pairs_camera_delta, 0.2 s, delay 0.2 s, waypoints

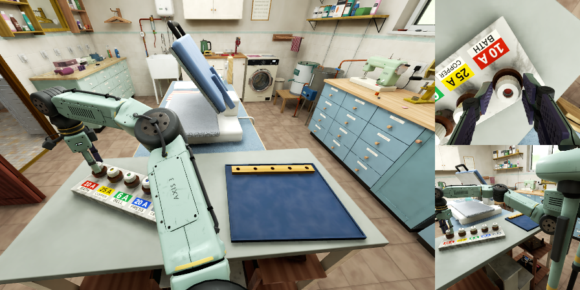R -459 72 593, 0 80 60, -60 -48 64, 43. Base. Camera 504, 0 -80 -60

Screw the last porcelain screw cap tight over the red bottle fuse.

position x=+0 y=+0 z=+1 rotation rx=-0.1 ry=-41.3 rz=-31.1 grip=+1 | base forward=+0 left=+0 turn_left=+0.0
